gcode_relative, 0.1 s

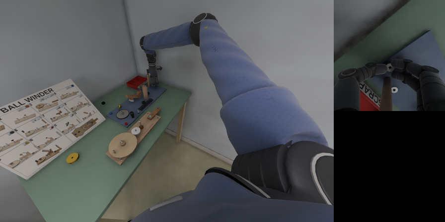R 994 -345 20, 0 0 -100, -99 12 0, 8, tips 0 -17 159, 15 13 161, -15 16 161. Base. Camera 132 -42 577, 63 -32 -71, -45 -89 0

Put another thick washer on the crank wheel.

G91 G1 X0.3 Y-0.3 Z14.2 A0.0 B0.0 C0.0 S0.0
